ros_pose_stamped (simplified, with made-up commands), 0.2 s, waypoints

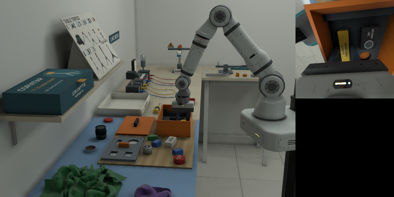R 443 -180 46, 0 0 -100, 95 -32 0, 36. Base. Camera 923 1564 743, -16 -94 -29, -98 17 -2
pose: {position: {x: 0.4432, y: -0.1800, z: 0.0459}, orientation: {x: -0.813, y: -0.583, z: -0.001, w: 0.000}}
gripper: {position: 0.0358}
base: {forward: 0.0000, left: 0.0000, turn_left: 0.000}

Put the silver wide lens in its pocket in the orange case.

pose: {position: {x: 0.4429, y: -0.1792, z: 0.0550}, orientation: {x: -0.812, y: -0.583, z: -0.002, w: 0.000}}
gripper: {position: 0.0418}
base: {forward: 0.0001, left: 0.0000, turn_left: 0.000}
